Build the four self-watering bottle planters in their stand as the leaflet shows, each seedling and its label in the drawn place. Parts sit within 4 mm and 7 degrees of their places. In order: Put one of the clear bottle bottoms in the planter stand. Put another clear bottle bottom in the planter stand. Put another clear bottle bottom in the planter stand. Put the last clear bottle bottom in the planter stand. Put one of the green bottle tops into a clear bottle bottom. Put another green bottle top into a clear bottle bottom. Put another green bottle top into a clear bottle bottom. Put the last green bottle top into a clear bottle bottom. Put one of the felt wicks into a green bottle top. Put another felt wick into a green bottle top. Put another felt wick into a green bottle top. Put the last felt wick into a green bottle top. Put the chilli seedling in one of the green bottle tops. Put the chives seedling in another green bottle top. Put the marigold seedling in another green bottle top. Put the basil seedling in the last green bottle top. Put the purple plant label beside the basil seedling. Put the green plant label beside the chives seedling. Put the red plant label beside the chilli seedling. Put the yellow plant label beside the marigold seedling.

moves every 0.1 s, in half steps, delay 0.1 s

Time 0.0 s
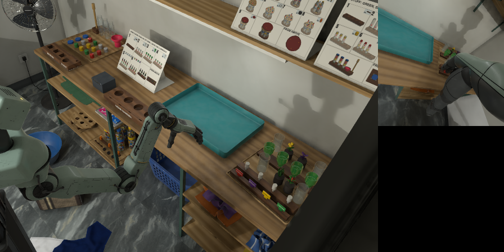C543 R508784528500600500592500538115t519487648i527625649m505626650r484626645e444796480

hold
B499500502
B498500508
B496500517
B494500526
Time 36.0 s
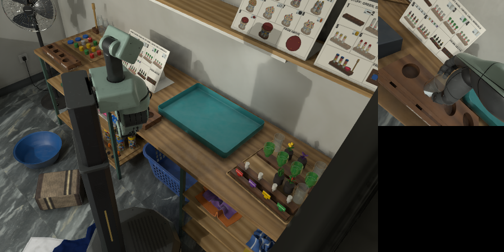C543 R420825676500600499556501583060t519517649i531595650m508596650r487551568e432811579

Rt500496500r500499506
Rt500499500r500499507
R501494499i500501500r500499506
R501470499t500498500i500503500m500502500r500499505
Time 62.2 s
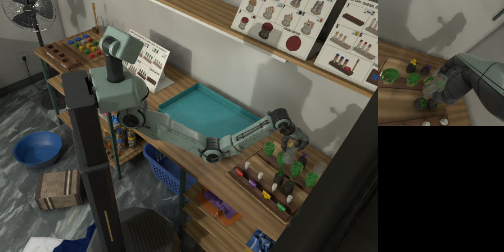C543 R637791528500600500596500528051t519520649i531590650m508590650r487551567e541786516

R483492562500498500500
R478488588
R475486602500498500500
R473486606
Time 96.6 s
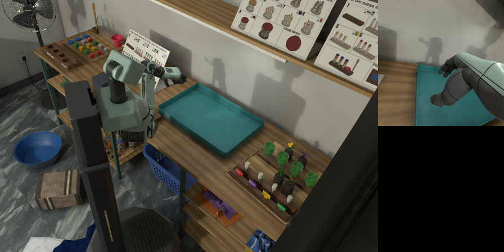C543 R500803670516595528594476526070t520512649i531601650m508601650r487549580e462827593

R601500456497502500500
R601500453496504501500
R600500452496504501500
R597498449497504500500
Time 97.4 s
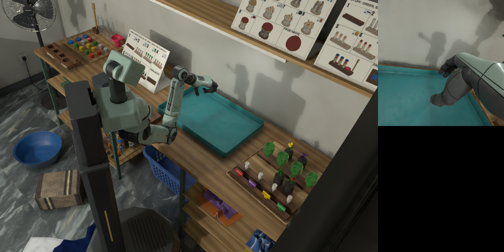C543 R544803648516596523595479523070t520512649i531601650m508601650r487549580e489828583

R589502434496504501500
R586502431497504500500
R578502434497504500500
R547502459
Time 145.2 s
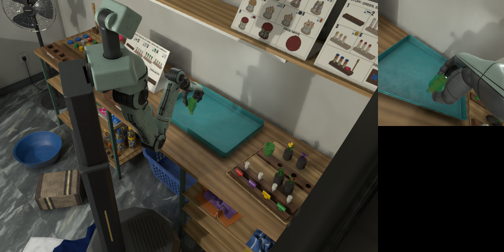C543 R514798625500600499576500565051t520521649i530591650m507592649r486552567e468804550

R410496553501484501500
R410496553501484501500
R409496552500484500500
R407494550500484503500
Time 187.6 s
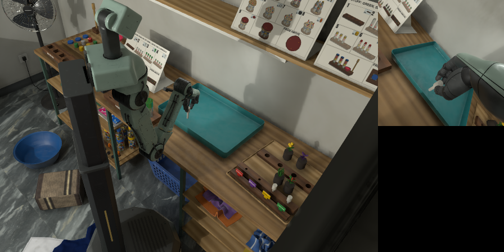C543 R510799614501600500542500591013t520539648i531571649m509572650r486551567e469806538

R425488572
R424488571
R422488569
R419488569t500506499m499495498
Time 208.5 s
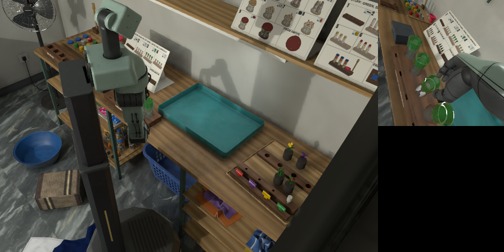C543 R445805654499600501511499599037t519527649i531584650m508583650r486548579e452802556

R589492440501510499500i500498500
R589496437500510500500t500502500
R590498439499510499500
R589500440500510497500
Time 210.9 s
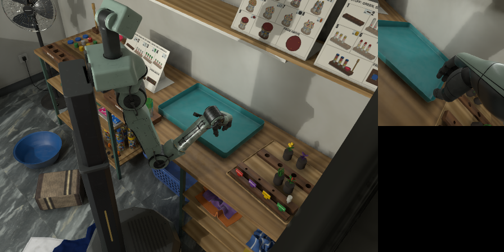C543 R557804568504600508554491584033t519530649i531582650m508583650r486548579e479806523

hold
hold
hold
hold
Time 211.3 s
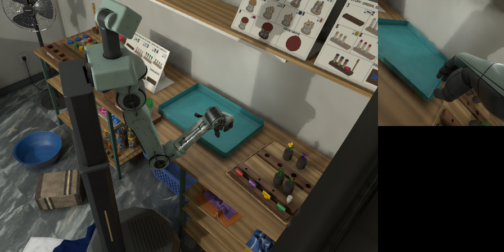C543 R557805568504600507554492584033t519530649i531582650m508583650r486548579e479806523

R534502469500506500500
R566506436501510499500
R578506422501510499500
R580508421501510499500
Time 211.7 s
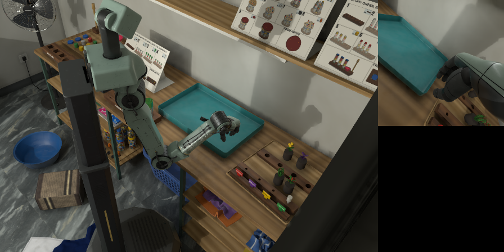C543 R569806557505600508559491581033t519530649i531582650m508583650r486548579e485805521

R577508424501510499500
R574508424500510497500
R572508422500512497500
R574510421500512497500
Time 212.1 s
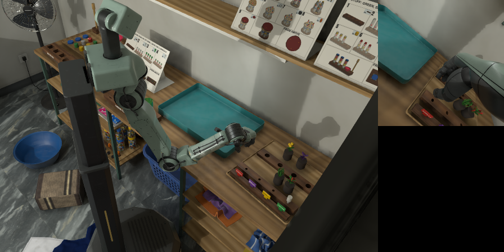C543 R586808540506599509565489576033t519530649i531582650m508583650r486548579e495801515

R574512421499510499500
R572512422499510499500
R571512421500512497500
R570512419499512496500
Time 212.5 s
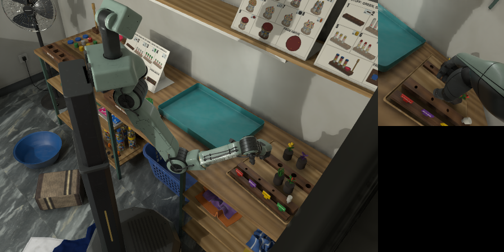C543 R600810524507599509570489571033t519530649i531582650m508583650r486548579e503797510

R570514419499510496500
R570516419500510497500
R571516421500512497500
R570518422499512496500
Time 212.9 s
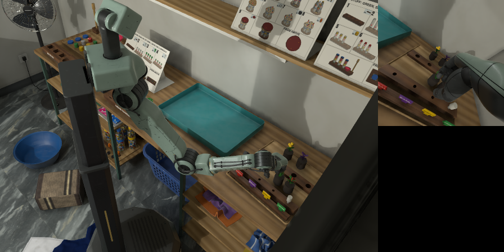C543 R618814504508599509576488564033t519530649i531582650m508583650r486548579e515787500

R567518425499510496500
R564518428499510496500
R555516441499508496500
R543512455500508497500
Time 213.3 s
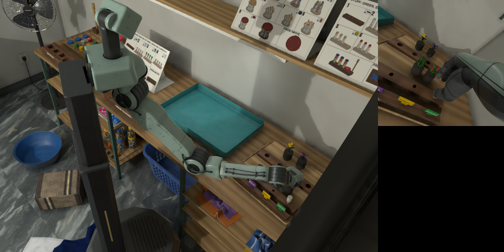C543 R632818488510599509579486559033t519530649i531582650m508583650r486548579e525776492

R525506477
R507502493
hold
hold
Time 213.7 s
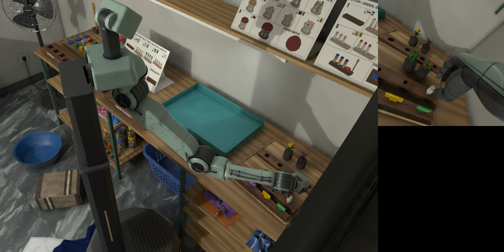C543 R635819485511599509581486557033t519530649i531582650m508583650r486548579e528772490

R501500501
hold
hold
hold
R500522503
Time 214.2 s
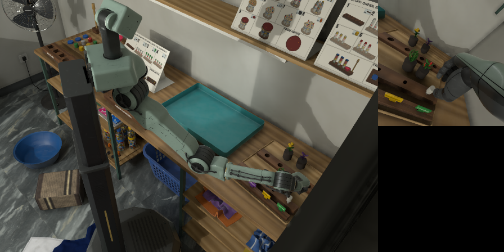C543 R635819485511599509581486557033t519530649i531582650m508583650r486548579e528772490

R500546503497500500500t500502500i500497500m500498500
R500552503t500506500i500494500m500495500
R501542501t500509500i500491500m500492500
R500524500t500511500i500494500m500490500
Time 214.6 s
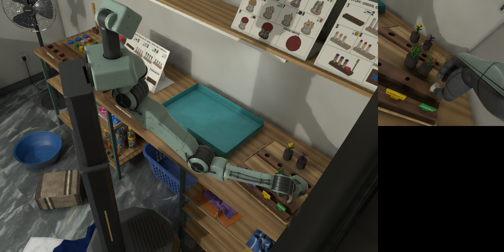C543 R635828486511599508581487558026t520534649i531578650m508579650r486548579e527773490

Rt500505500i500494500m500495500
Rt500500499i500495500m500495500
Rt500503499i499497499m500498499
Rt501509497i499497498m500497498r500501497
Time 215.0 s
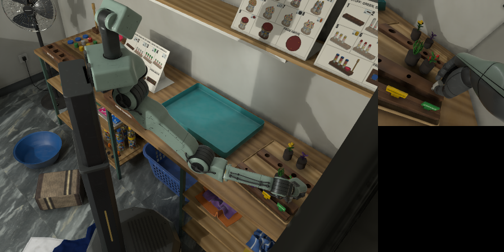C543 R635830485511599508581486557015t519538649i531571651m508572650r486548579e527773490

Rt501509498i499499499m500499499r500500496
hold
Ri500497499r500500497
Rt500506499m500497499r500500497
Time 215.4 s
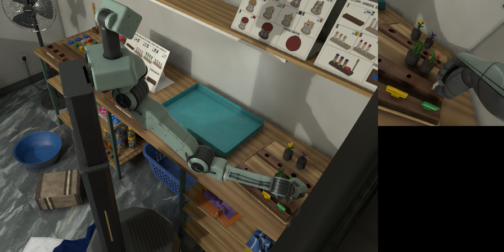C543 R635830485511599507581486557014t520540649i531573650m508573650r487548576e527773490

hold
Rr500501497
hold
R500496500
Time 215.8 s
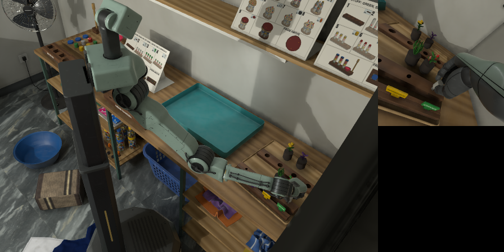C543 R635830485511599507581486557014t519540649i531572650m508573650r486549572e527773490

R500482500
R500464500
R499454501
R495452507
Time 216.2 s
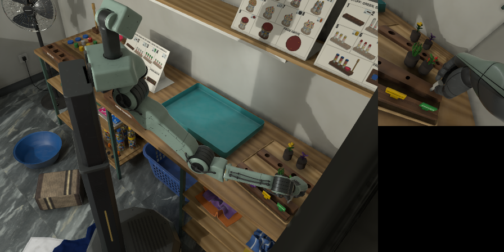C543 R635825485512599507581486557014t519540649i531572650m508573650r486549571e527773491

R478462526501498501500
R457472548501496501500t501508498m500496499r500501499
R444482566500494500500t502509497i499496499m500496498r500501498
R436490572500494500500r500501498
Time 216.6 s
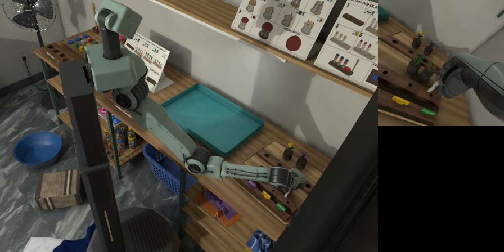C543 R629817493512599508580486559013t519540649i531572650m508573650r486550571e520782496

R441496568501494501500r500501498
R450498557501494501500t501508498r500501498
R469500534
R488502514
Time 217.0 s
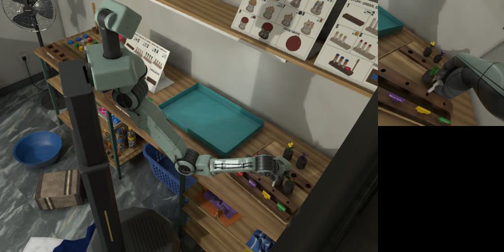C543 R617815506512599508577486562013t520540649i531572650m508573649r486551568e511790502

Ri499497499
Rt500506498m500498499r500500501
hold
R485498514501498501500r500499502
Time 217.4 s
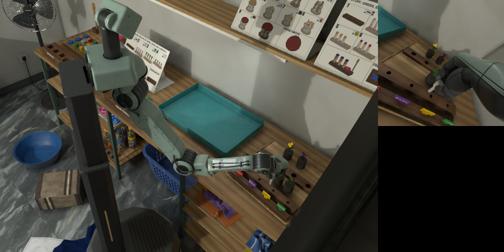C543 R616816507511599508577486562013t520540649i531572650m508573649r486552568e511790502

R465498535501496501500t501506499
R447498557500496500500
R432498571499494501500t501507498m499497499
R426496576499492501500t501508498m499496499
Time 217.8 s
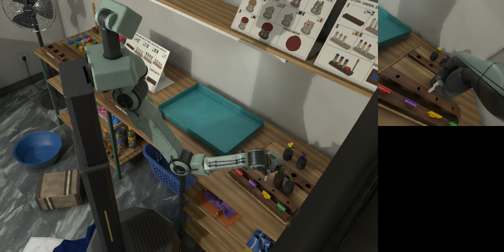C543 R607815516511599509576486564014t520540649i531572650m508573649r486551570e503797508

R428496578501492501500t501509498i499496499r500501499
R428496578501492501500t501508498r500501498
R426496576501492501500
R428496578501494501500
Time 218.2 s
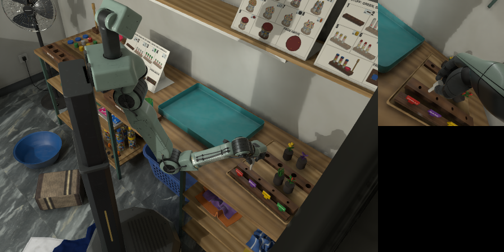C543 R590814533510599509572486568013t520540649i531572650m508573650r486551568e490803515

R426494579500494503500
R426494579500492503500
R429494576501492501500
R429492576501492501500
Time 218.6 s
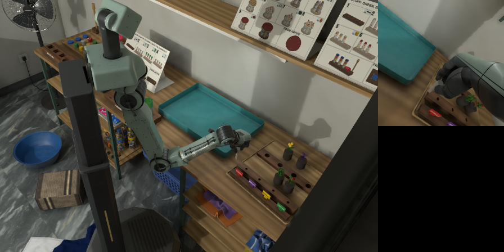C543 R574813550509599509568487572013t520540649i531572650m508573650r486552568e478807520

R428492578501492501500
R428492578501492501500
R428492578501492501500
R428492578501492501500
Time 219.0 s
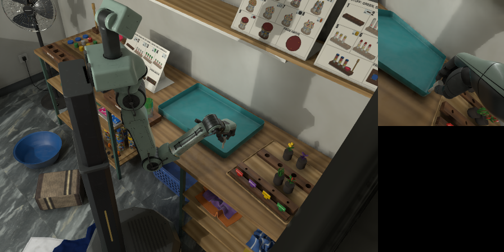C543 R559811565509599509565487575013t520540649i531572650m508573650r486552568e470808522

R428490578501492501500
R426490576501492501500
R428490575501492501500
R426490573501492501500
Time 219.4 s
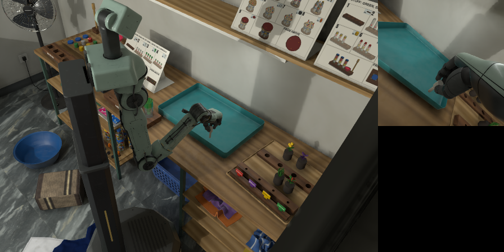C543 R540809585508599509560488579013t520540649i531572650m508573650r486552568e461809522

R426490573501492501500
R423488573501494501500
R421486570501494501500
R421486568501492501500
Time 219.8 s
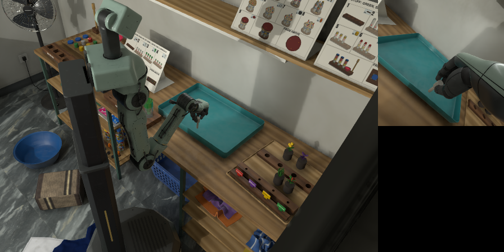C543 R525807599507599509557488582013t520540649i531572650m508573650r486552568e459809523

R421486568501492501500
R418482565501492501500t500508498
R417480563501492501500
R414478560501494501500
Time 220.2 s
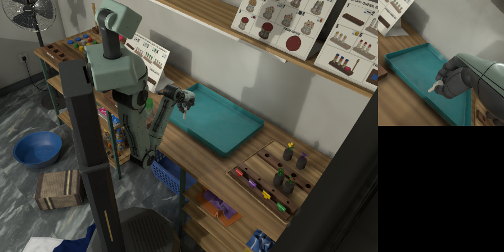C543 R505802615507599510552488585013t520540649i531572650m508573650r486552568e459809529

R413476556501494501500
R412474552500492503500
R412470549500492503500
R412468546501494501500
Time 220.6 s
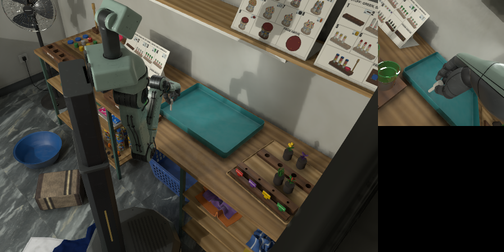C543 R485797627506599510548488587013t519540649i531572650m508573650r486552568e458807539

R410466545501494501500
R408468542499492501500
R408472539499492501500
R428494531
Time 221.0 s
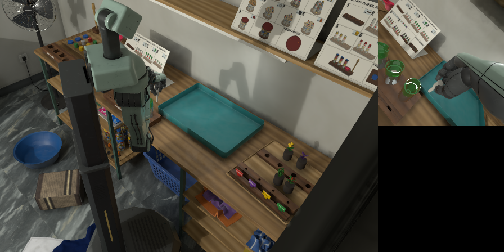C543 R464790637506599510543489589013t519540649i531572650m508573650r486552568e453804551

R455520519501496501500
R478522509
R494510500
hold
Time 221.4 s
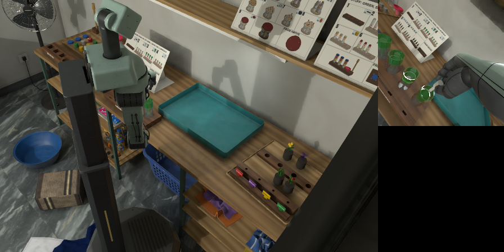C543 R455792641505599510541488590013t519540649i531572650m508573650r486552568e451804550

hold
hold
hold
hold
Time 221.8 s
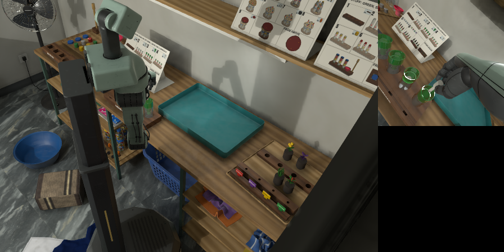C543 R455792641505599511541488590013t519540649i531572650m508573650r486552568e451804550

R501522499499500501500
R501544499
R500556500
R499558499
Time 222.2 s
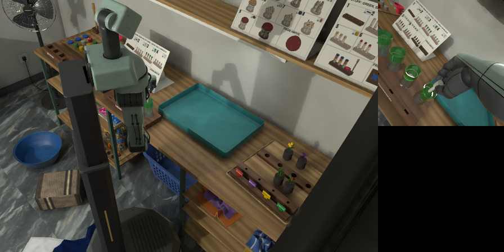C543 R455801641504599510541490590013t519540649i531572650m508573650r486552568e452806544

R499552499
R500540500
R500522500
hold
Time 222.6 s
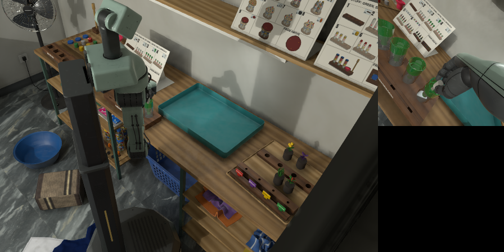C543 R455809641504599510541489590013t519540649i531572650m508573650r486552568e452808538

hold
hold
R501500499500502500500t500504499i500498500m500498500
Rt500501500i500499500m500499500
R500500500t500499500i500501500m500501500
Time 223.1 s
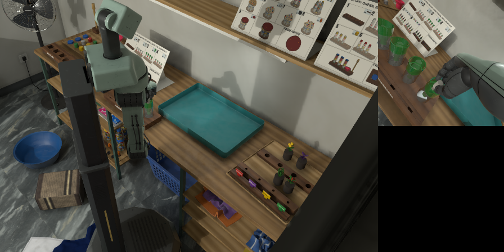C543 R455810640504599510542489590014t519540649i531573650m508573650r486552568e452808537

hold
Rt500499500i500502500m500501500
Rt500499500m500502500
Rt500495500i500505500m500506500r500500501
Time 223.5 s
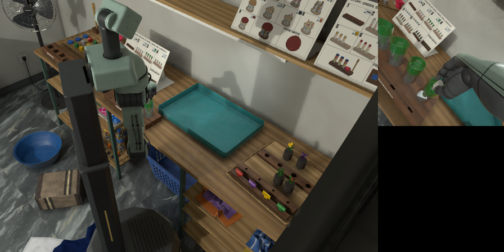C543 R455810640504599510542489590017t519538649i531574650m508575650r486552568e452808537

Rr500498505
Rm500503500r500499506
Rr500499506
Rr500499506
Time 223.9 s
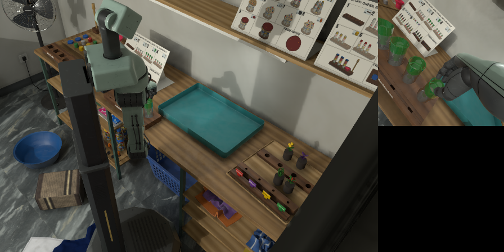C543 R455809640504599510542489590026t519534649i531579650m508579650r486550574e452808537

R501496499r500498505
R515482489500502500500t501496500i500504500m501503500r500499504
R533470477t501492500i500507500m501507500
R558476460499504501500t500490500i500510500m500510500
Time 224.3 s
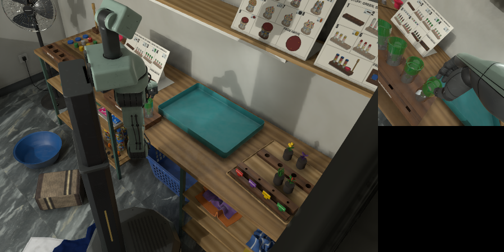C543 R459806638504599510543489590033t520530649i531582650m508582650r486549579e453808538

R580490445497508500500t500489500i500511500m500511500
R589500440497510500500t500489500i500511500m500510500
R587504438499510501500
R587504438499510499500
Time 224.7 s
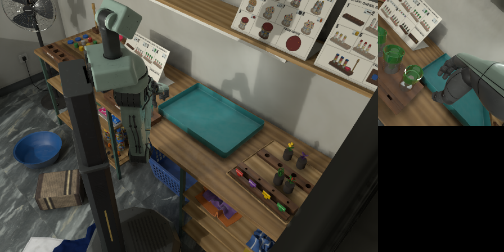C543 R478805625503600509549491587058t519518649i531595650m508595650r486549579e456809529

R589504440499510499500
R589504440497510500500
R589504440497510500500
R589504440497512500500
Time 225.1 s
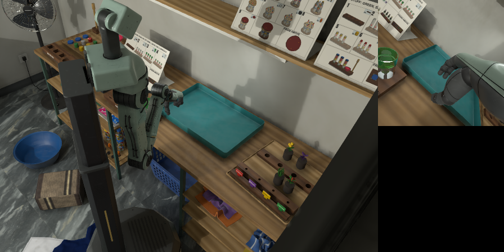C543 R498806612503600507555492583061t519516649i531596650m508596650r486549579e456809522

R587504438499512499500
R589504437497510497500
R589504437496510498500
R589504440497510500500
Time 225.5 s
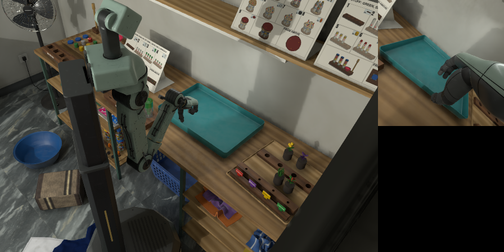C543 R518807598504600506561493579061t519516649i531596650m508596650r486549579e457809521

R589504440497510500500
R587504438497510500500
R587504438499510499500
R589504437499510499500
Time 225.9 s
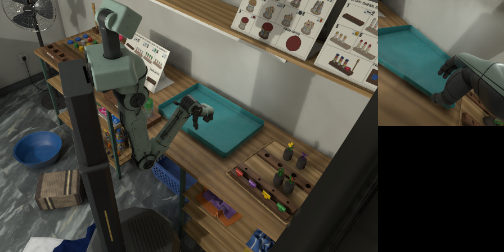C543 R537808584503600505567494574061t520516649i531596650m508596650r486549579e463809524

R589504437497510500500
R587504438497510500500
R586504437496510498500
R587504436496510498500
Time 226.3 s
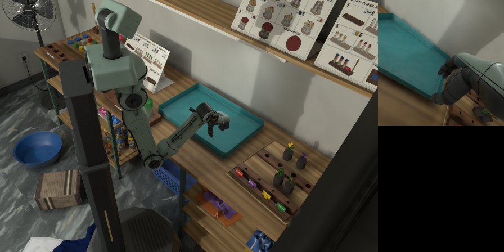C543 R557809570503600504572495569061t520516649i531596650m508596650r486549579e473807524

R586502437497510500500
R585502435497512500500
R586502434499512499500
R586502437499510499500
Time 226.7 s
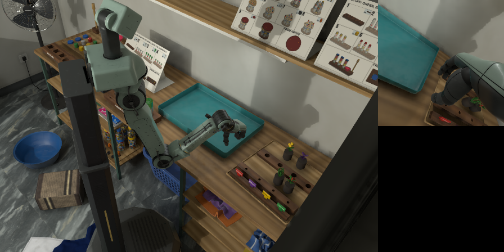C543 R577809555502600503578496563061t520516649i531596650m508596650r486549579e486804523

R585502435497510500500
R586502434497510500500
R586502434497510500500
R585502435499510499500
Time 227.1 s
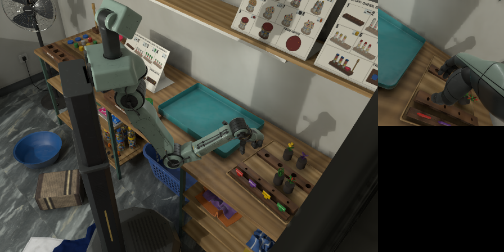C543 R596810540501600501582498557061t520516649i531596650m508596650r486549579e500798519

R585500435499510499500
R585500435497510500500
R586502437499510499500
R586504437499510499500
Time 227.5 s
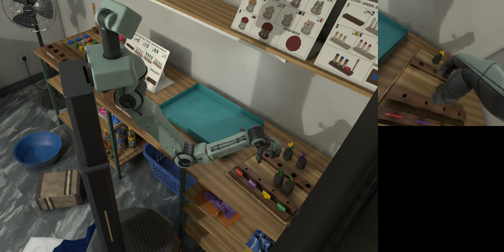C543 R615811526500600501586499551061t520516649i531596650m508596650r486549579e514790513

R587506438499510499500
R584508444499510499500
R580508448499508499500
R568508459497508497500
